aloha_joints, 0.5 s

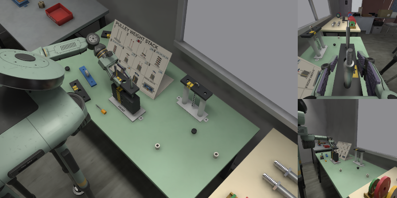R joints -99 99 92 115 17 74 88, 559 72 237, 0 -91 -42, -100 0 1, 54. Torso joints 614. Base. Camera 13 -715 1418, 39 42 -82, 73 -69 -1
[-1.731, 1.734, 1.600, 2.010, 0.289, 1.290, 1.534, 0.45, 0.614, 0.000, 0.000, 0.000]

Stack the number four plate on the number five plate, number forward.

[-1.719, 1.662, 1.716, 2.010, 0.381, 1.247, 1.602, 0.37, 0.614, 0.000, 0.000, 0.000]
